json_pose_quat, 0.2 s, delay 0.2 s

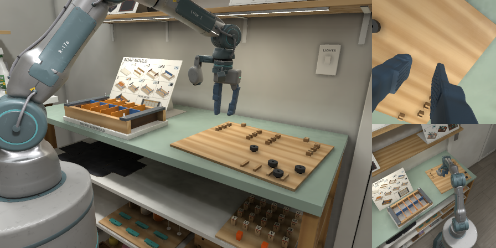R 479 -393 124, 1 4 -100, 11 99 4, 33. Base. Camera -398 -600 359, 89 34 -30, 35 -94 1
{"arm": {"position": [0.479, -0.393, 0.124], "rotation": [0.001, 0.054, 0.998, 0.022], "gripper": 0.033}, "base": [0.000, 0.000, 0.000]}

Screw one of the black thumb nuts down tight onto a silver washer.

{"arm": {"position": [0.446, -0.497, 0.109], "rotation": [0.002, 0.101, 0.995, 0.003], "gripper": 0.034}}
